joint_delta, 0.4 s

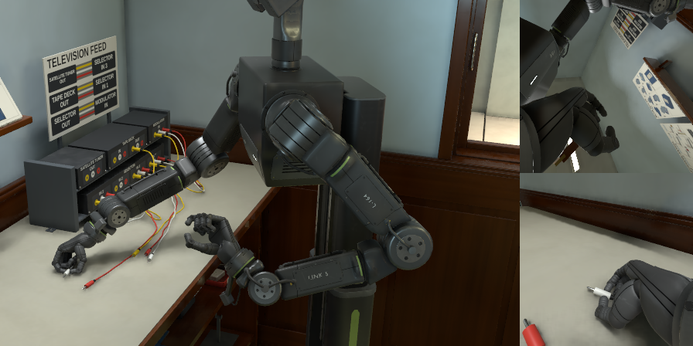R joints 16 33 -37 74 34 -23 53, 550 -218 -3, 17 52 -84, 95 -31 0, 2, tips 15 28 90, 16 47 91, 6 36 61, -8 34 54, -18 33 49. L joints -49 10 1 126 -24 59 -43, 287 156 291, 91 3 41, 17 89 -43, 11, tips 14 -23 91, 14 -56 92, 6 -37 63, -8 -34 56, -18 -33 50. Torso joints 843. Base. Camera 421 1407 892, -21 -91 -36, -98 21 3

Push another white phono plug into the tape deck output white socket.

R500500500500501501500498t500504499i501496498m500500496r500500497l500500497 Lt500501500i500500500m500500500r500500499l501500499 B500500500
